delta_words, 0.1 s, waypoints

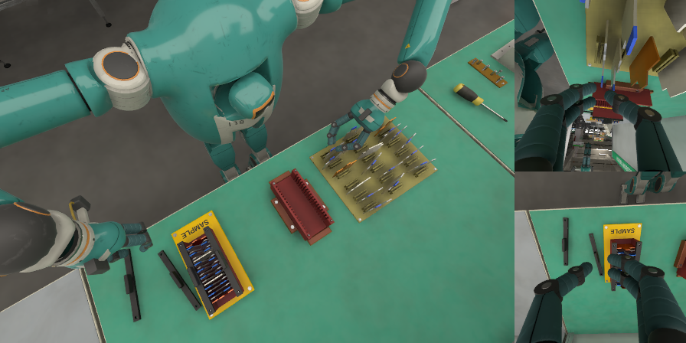R -266 478 22, 0 100 0, 85 0 53, 21, tips 0 -20 145, 12 18 147, -12 18 147. L 222 618 324, -54 76 -35, 59 5 -80, 11, tips 0 15 145, 12 -14 146, -12 -14 146. Base. Camera 713, -3 93 36, 100 3 0

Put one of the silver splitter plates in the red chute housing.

R right 0 tipaway 0 open 1t500500500i500501500m500501500 L right 1 down 9 tipaway 0 open 1t500501500i500500500m500500500 B499500500
